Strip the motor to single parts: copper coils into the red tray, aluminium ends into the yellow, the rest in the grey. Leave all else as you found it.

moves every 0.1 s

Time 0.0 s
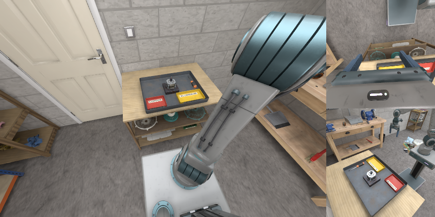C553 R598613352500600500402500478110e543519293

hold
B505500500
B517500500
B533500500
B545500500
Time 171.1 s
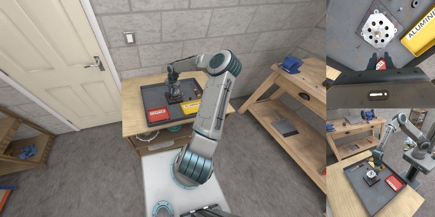C553 R515656411500600499586500450022e557556345

R501505501
R501509502
R501512503500499500500
R501512503
R501510502
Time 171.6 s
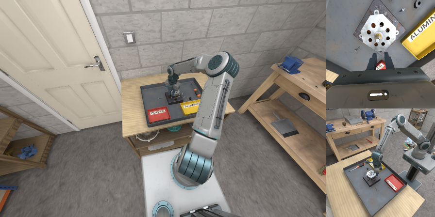C553 R516661412500600499587500450022e557559348

R501507501
R501504501
hold
R500501500
R500500500500500500478
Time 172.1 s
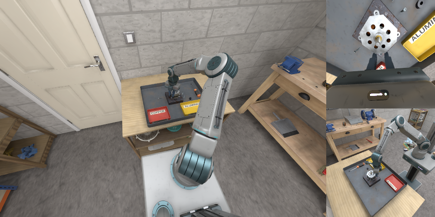C553 R516663412500600499587500450022e557560348

hold
hold
hold
hold
R500496500
R500493500
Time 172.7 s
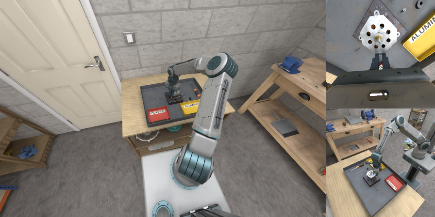C553 R516662412500600499587500450008e557560348

R500494500
hold
hold
hold
R500489500
R500477500
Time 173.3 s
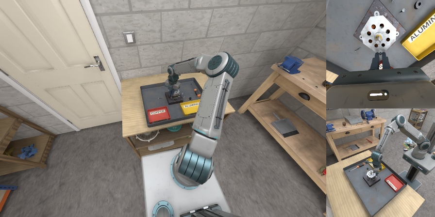C553 R516660412500600499587500450008e557558347

R497473500
R492478501
R485496502
R478514502
R472528502
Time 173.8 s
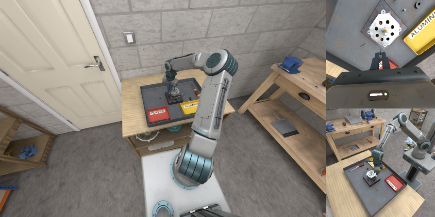C553 R510654413500600499587500450008e553557347

R471536502
R476542502
R483544501
R492532500
R498517500e501510505
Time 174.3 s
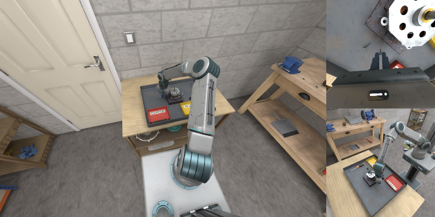C553 R499673413500600498587500450008e545568356

R500507500
R500504500501500500514
hold
hold
hold
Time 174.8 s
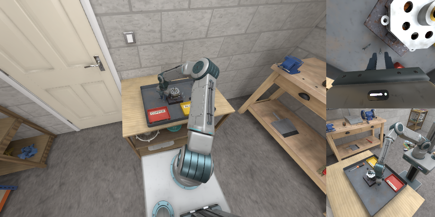C553 R499677414500600500587500451022e546569357

hold
hold
R500498500
R501490500
R503479501500501500503
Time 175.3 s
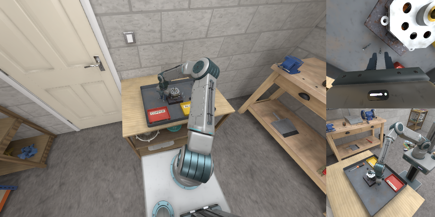C553 R499675413500600500587500451022e546568356

R510470505500509500500
R518465508499518500504
R524463511499523500500
R528463512500526500504
R529464513500527500500
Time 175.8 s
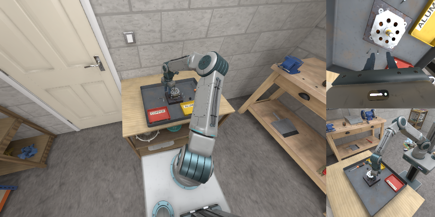C553 R509657418499600499566500425033e549559350

R528465512500527500503
R527468512500526500500
R524473510499523500500
R516487507499515500500
R508501504500507499500
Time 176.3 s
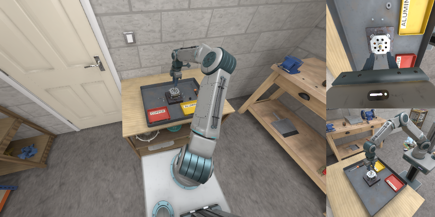C553 R522642424499600499528499404036e551554346

R503508502
R501508500500500500500
R500506500
R500503500
hold
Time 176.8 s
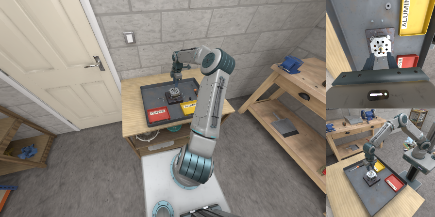C553 R523645424499600499527499404036e551555347

hold
hold
R500508499e504505502
R500517499
R500525500
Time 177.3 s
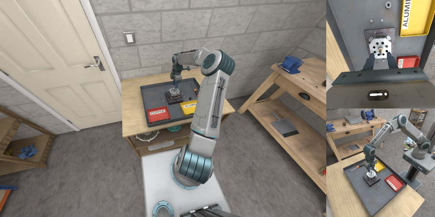C553 R523650424499600499527499404036e552557348

R499527500
R499522499
R500515499
R500509500
R499505500
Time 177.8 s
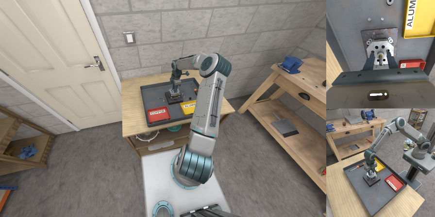C553 R523659424499600499527499404036e552561351

R499502500
hold
R500500500500500500464
hold
hold
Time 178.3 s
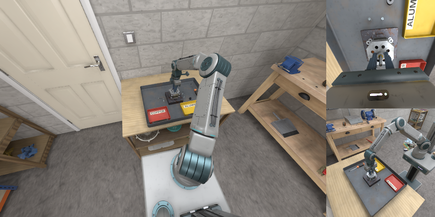C553 R522659424499600499527499404021e552562351

hold
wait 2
R500487500
R501473500
R501458500
R502452499
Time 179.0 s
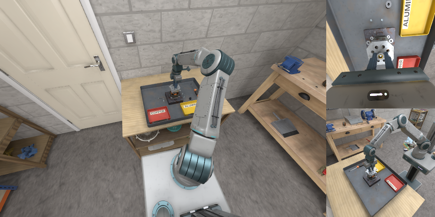C553 R522649424499600499527500404021e552557348

R506457495500503500500
R510469489500508500500
R515487484500521500500
R519502479499535500500
R524514475499541500500
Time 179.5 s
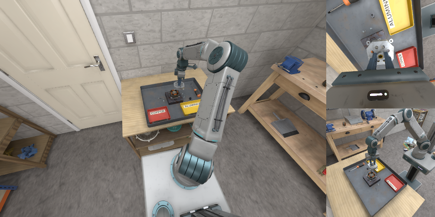C553 R530637416499600499488499401021e552546339

R527522472499542499500e506486484
R528525470499542499500
R527526470500542500500
R526526471500542500500
R525528473499541499500
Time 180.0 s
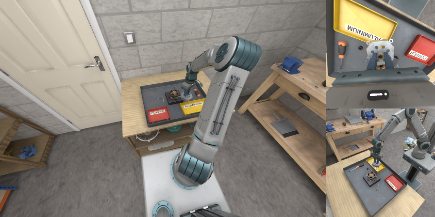C553 R545652400499600500420499439021e554540331

R522531477499538499500
R518535481500533500500
R513542485500520500500
R509547489
R504536495
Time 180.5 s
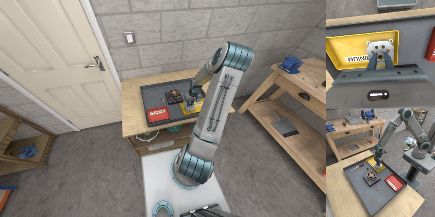C553 R553674391499600499403499475021e555545336

R501520498
R500509499
R499505500500500500513
hold
R500500500
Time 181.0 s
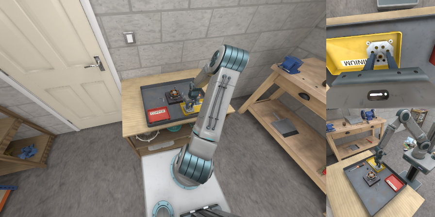C553 R553678392499600499403499475034e555548340

hold
hold
hold
R500487501
R498474503
R492464509
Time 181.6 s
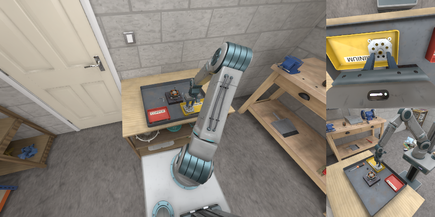C553 R552671393499600499403499475034e555545337

R484461517500500500496
R477463525
R472467530500499500500
R470469533e488503507
R469470534500500500495
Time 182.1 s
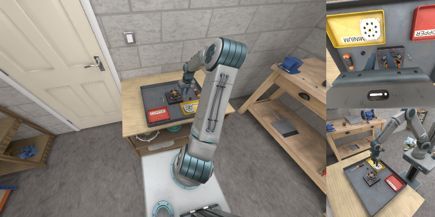C553 R538651407499600499403499474025e548542336

R470470533
R469471532
R473478529500499500500
R477487525
R485499516
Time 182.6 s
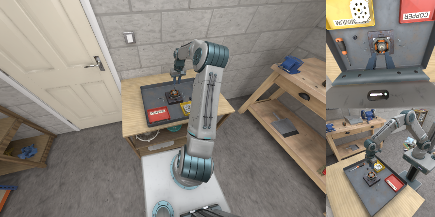C553 R524640423499600499404499473025e540547343

R492509508500500500497
R498513503500500500497
R500512501
R500507500
R500503500
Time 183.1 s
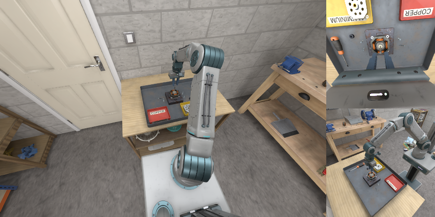C553 R523645424500600499404499473022e539550346

hold
hold
hold
R501511499
R501523499
R501535499
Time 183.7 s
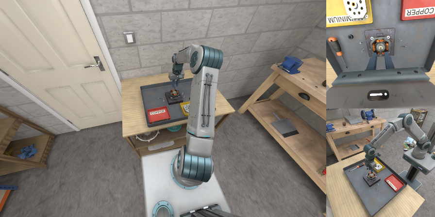C553 R523650424499600499404499473022e539552347

R500539499
R499530499
R499516500
R500507500
R501504500
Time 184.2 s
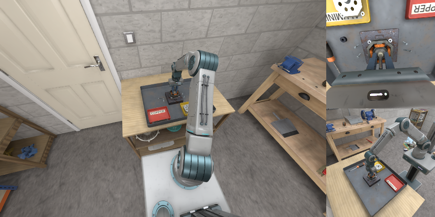C553 R523663424499600499404499473022e539558351

R501503500
hold
hold
R500499500500500500490
hold
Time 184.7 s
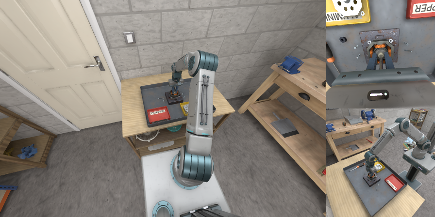C553 R523664424499600499404499473015e539558352

hold
hold
R500500500500500500496
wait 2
R500487500
R500473500
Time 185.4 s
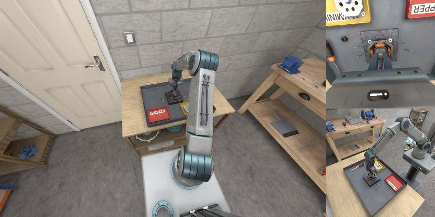C553 R523660424499600499404499473015e539557351

R500458500
R500453499
R501464494
R502484488
R503507477e507487487
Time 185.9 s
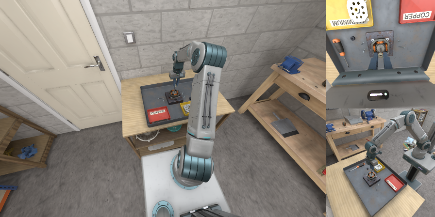C553 R523644420500600499404499473015e539548343

R504525466
R504534461
R504536461
R504540464
R504544469
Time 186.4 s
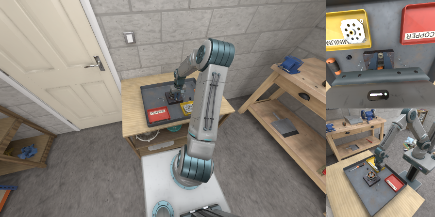C553 R526664400499600499404499473015e541543339

R502549478
R500549487
R500536494
R500521498
R500509500
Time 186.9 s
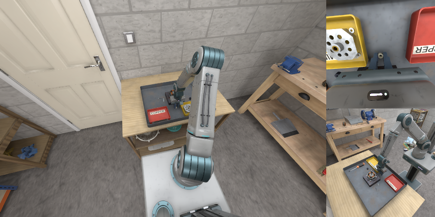C553 R526683395499600499404499473015e540552347

R501505500501501500510
R501502500501501500508
R500500500500500500500
hold
hold
hold
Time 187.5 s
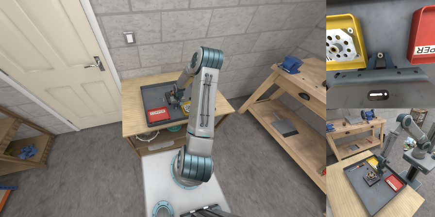C553 R526684395499600499403499474023e540553347

R500487501
R500474503
R499462511
R498457521
R497456529
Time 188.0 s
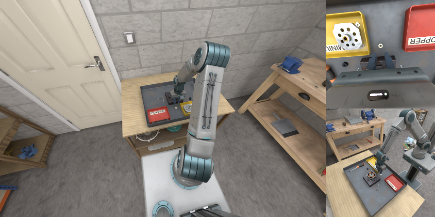C553 R526669400499600500403499474023e540546342

R496458532
R496459534
R496460534
R496462533e500506506
R497467529
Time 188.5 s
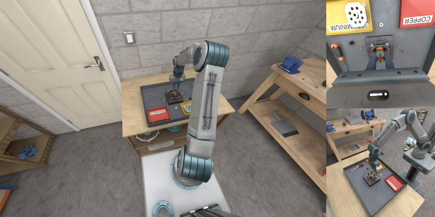C553 R523646418499600499403499474023e540546342

R499483520
R498499511
R499508504
R500509501
R501507500
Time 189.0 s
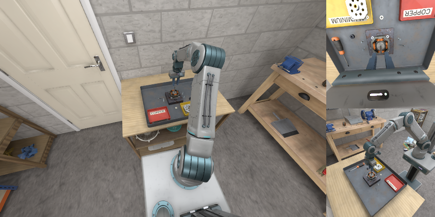C553 R523644424499600499403499474023e539550345

R500504500
hold
hold
hold
R500510500
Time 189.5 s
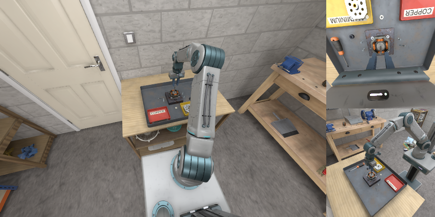C553 R523646424499600500403499474023e539550346

R500520499
R500523499
R500519500
R500513500
R500509500
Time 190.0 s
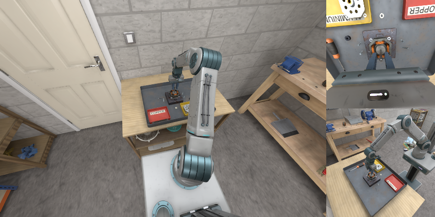C553 R523656424499600499403499474023e539554349

hold
hold
R500500500500500500477
R500500500
hold
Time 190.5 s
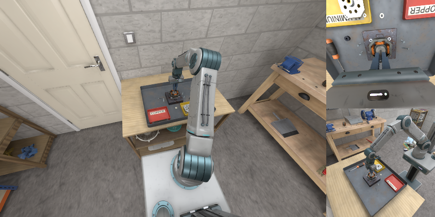C553 R523656424499600499403499474007e539555349

hold
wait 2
R500488500
R500476500
R502466500
R504464502501500501500
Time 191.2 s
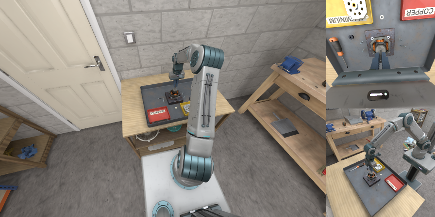C553 R523645424499600500403499474007e539551346

R510473508506500502500
R517486514512500503500
R526500521519500505500
R534508528524501506500
R538512530526501507500
